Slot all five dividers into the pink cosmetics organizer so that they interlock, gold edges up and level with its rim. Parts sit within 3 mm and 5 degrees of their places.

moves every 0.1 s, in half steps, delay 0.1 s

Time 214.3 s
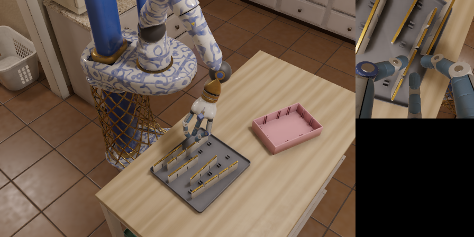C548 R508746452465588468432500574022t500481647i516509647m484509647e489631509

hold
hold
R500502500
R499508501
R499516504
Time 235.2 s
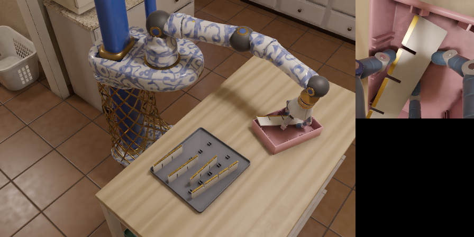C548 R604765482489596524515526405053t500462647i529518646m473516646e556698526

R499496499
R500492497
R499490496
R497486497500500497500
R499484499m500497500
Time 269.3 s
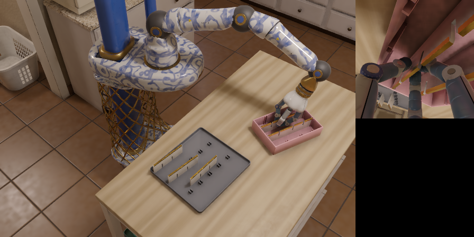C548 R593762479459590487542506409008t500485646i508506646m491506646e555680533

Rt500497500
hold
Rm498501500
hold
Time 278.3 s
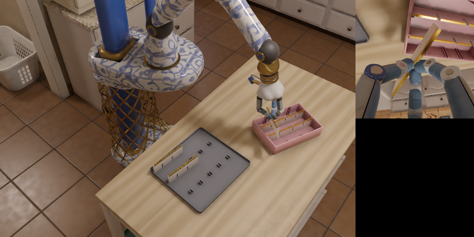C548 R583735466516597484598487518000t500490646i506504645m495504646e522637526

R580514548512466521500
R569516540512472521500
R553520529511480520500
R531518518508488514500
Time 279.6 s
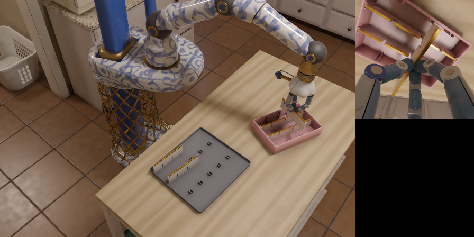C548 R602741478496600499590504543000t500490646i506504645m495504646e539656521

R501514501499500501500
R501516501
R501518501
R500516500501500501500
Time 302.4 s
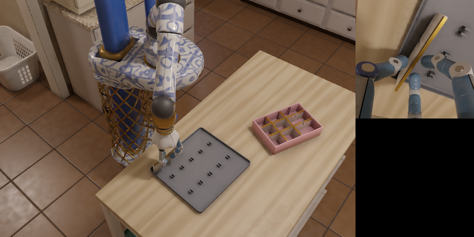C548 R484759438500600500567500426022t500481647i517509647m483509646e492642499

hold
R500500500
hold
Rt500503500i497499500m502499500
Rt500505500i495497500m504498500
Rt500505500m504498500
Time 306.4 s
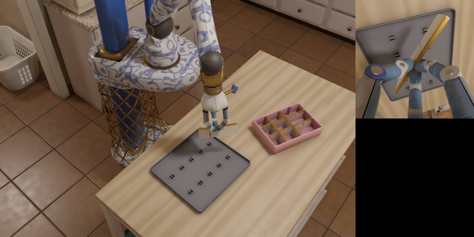C548 R530736454510598481505480402000t500490647i506504646m495504646e504626528

R581492533496534479500
R581492533499534479500
R583492531503534480500
R581494530509532483500
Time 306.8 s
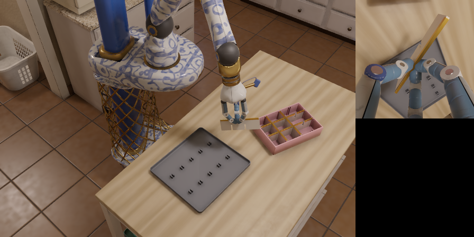C548 R551735462519595474472480406000t500490647i506504646m495504646e510626535

R583496528512532486500e542516521
R584500530514532489500
R584502533517532492500
R584502530518532496500t500517490m517489486
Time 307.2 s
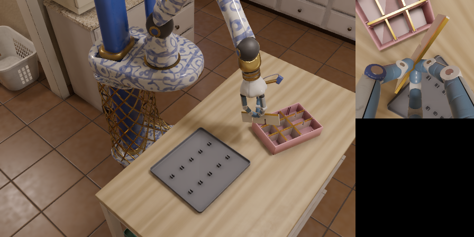C548 R570734468521596479448493415000t500490647i506504646m495504646e520630539

R583504528517532498500
R584506530517532498500
R583506531517534500500
R583508531517534503500
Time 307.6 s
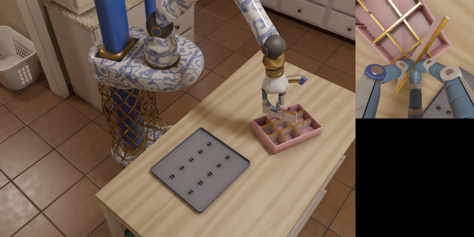C548 R588736474517598487428503430000t500490646i506504646m495504646e533639541

R586510531515534505500
R579510527514532506500
R573512524514530509500
R558516520511522509500
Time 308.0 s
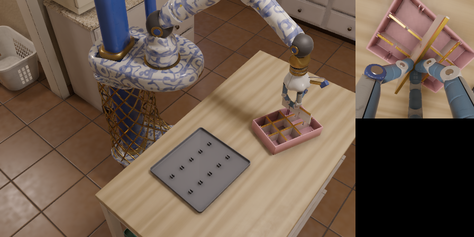C548 R605738480509599495413505451000t500490646i506504646m495504646e545654539

R538518513510516507500m517489488
R520514509506508506500
R507510502503502503500
Rm518488486
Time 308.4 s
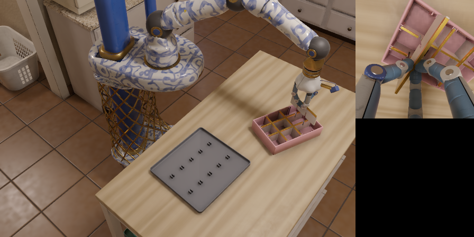C548 R611741483503600499409503458000t500490646i506505646m495505646e549662536

R500500500
hold
R500500500500500500500
hold
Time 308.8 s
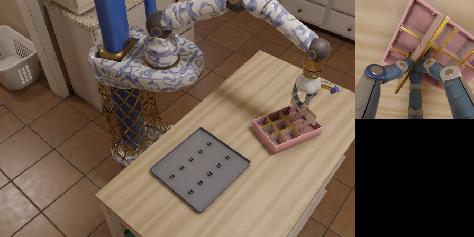C548 R611741483504600500409503458000t500490646i506505646m495505646e549662536

hold
R500502500
R500504500
R500510500
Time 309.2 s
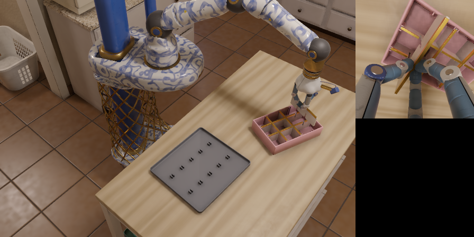C548 R611742482503600500409503458000t500490646i506505646m495505646e550663536

R500516500501500499500
R500520500
R499520499
R500516500
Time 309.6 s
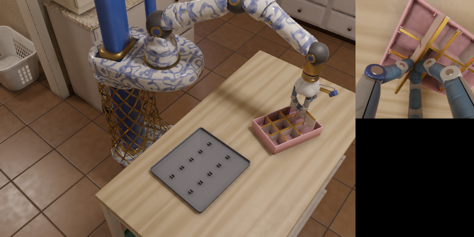C548 R611746482504600500409504458000t500490646i506505646m495505646e550664536

R500516500
R500518500
R500522500
R500526500
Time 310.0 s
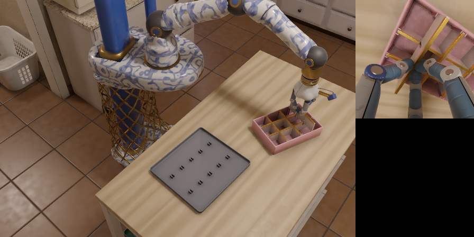C548 R611750482504600500409504458000t500490646i506505646m495505646e551666535

R500530500
R500526500
R500520500
R500514500
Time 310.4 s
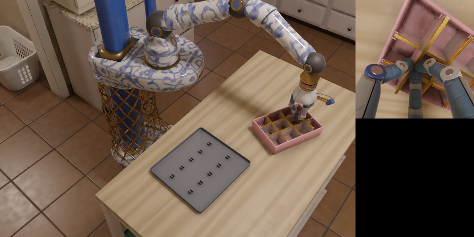C548 R611756482504600500409504458000t500490646i506505646m495505646e552668535

hold
R499502499
hold
hold
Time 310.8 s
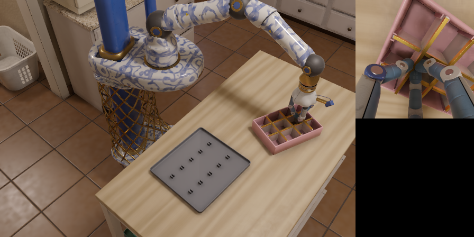C548 R611757482504600500409504458000t500490646i506505646m495505646e552669535

hold
Rt500495499i504501501m495501501
hold
Rt500494499
Rt500494499i504501501m496501501
Rt500493500i502500500m498501500
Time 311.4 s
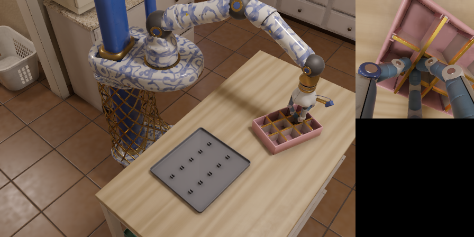C548 R611757482504600500409504458009t500484645i509506647m490506647e552669535

Rt500496501
Rm501500500
Ri499500500
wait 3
R499498501
R499492501
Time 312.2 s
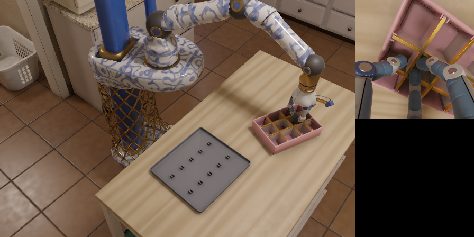C548 R611757482504600500409504458014t500479646i510506647m490506647e552668535

R499486499
R499476499
R499468499
R500464500
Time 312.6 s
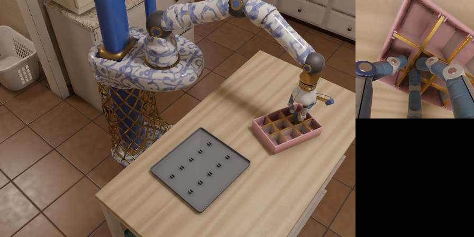C548 R611753482504600500409504458013t500479646i510506647m490506647e551666535

R500466500
R499476501501500501500
R499486501
R500494500
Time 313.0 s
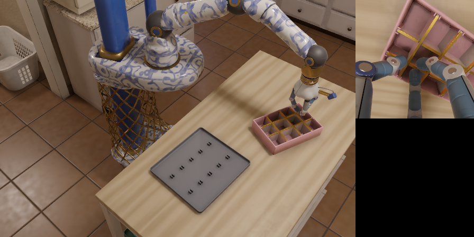C548 R610747482504600500409504458013t500479646i510506647m490506647e550664535

hold
hold
R496496501500502497500t500499501i509505500m491505500
R490492504499502496500t500493501i514508500m486508500
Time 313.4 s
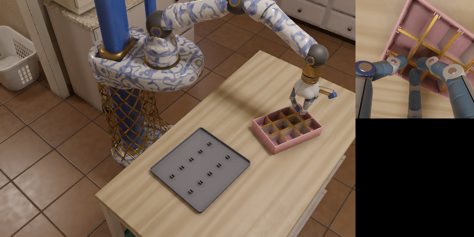C548 R610747482504600501409504458014t500479646i510506647m490506647e550663535

R484484510496500493500t500488500i517510500m483510500
R480476511492500489500t500486500i516509500m484509500
R470470515489500486500
R466464519490500484500t500495500
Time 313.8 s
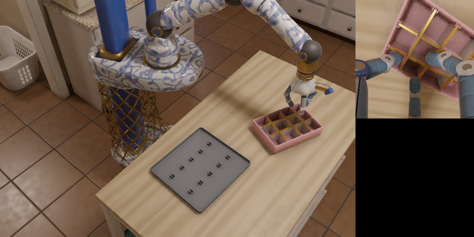C548 R607743484511599496409509458051t500466647i528516647m472517647e544652542

R464462521490502484500
R463464519489502483500
R463466519489500483500
R463464519489500486500
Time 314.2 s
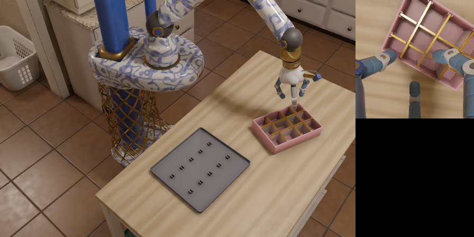C548 R599735489525596488411517458058t500463647i532518647m468519647e532637550

R463464519489502486500
R466466519490500484500
R469472516492500486500
R474478514492500489500
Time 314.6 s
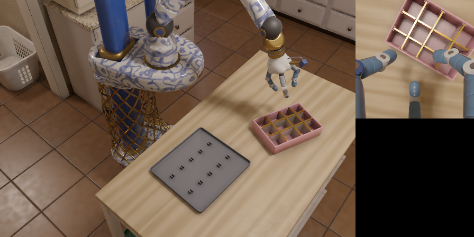C548 R592727493536591480414525456058t500463647i532518647m468519647e518627554

R484484510495500491500
R490490507
R496496501500502500500
hold
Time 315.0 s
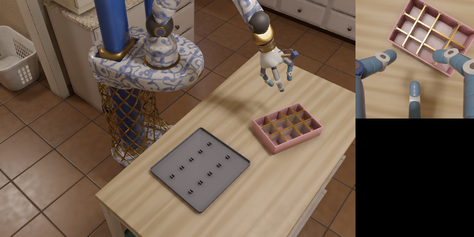C548 R589724495541588477415528456058t500463647i532518647m468519647e513624555

R500498500
hold
hold
hold
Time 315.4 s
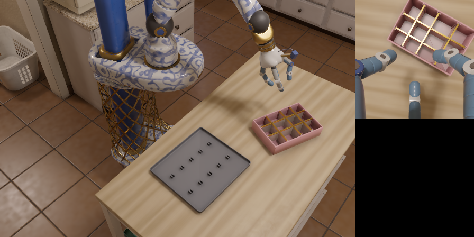C548 R589724495541588477415528456058t500463647i532518647m468519647e513624555

hold
hold
hold
hold
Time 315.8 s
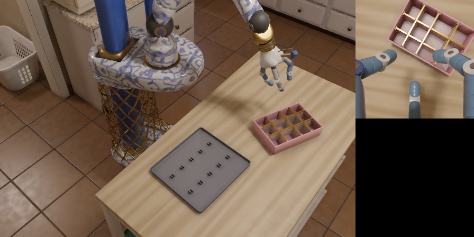C548 R589724495541588477415528456058t500463647i532518647m468519647e513624555

hold
hold
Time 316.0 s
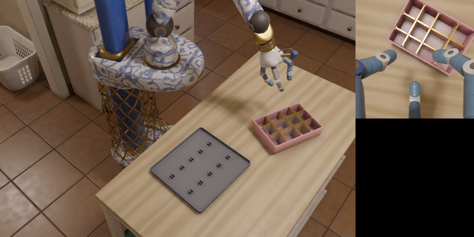C548 R589724495541588477415528456058t500463647i532518647m468519647e513624555

hold
hold
hold
hold
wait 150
done
